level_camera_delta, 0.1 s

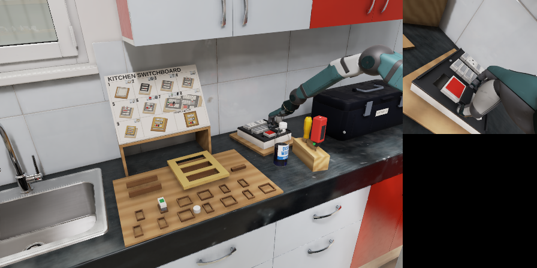R 344 577 1237, -1 100 0, -49 -1 87, 29, tips 15 16 124, 15 76 125, 6 45 63. Base. Camera 652, -2 42 91, 100 6 0

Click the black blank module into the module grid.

R500502500500500500509t500494500i500508500m500498508 B500500500
